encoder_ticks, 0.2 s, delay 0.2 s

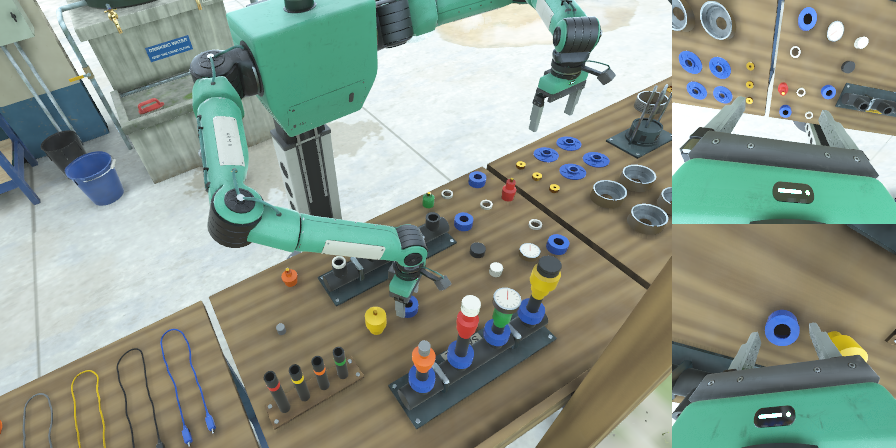R joints 78 18 -109 83 -100 66 -143, 592 -50 45, 1 0 -100, 53 -85 1, 73. L joints 111 79 -107 112 95 -91 33, 489 454 321, 0 0 -100, 0 -100 0, 110. Torso joints 773. Base. Camera 1093 -415 983, -64 26 -72, 48 87 -11
2937,2258,806,2997,907,2800,426,73,3309,2942,825,3325,3127,1012,2425,110,773,0,0,2048

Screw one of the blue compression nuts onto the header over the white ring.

2919,2243,784,2971,899,2771,425,73,3309,2942,826,3326,3128,1011,2426,110,772,0,0,2048
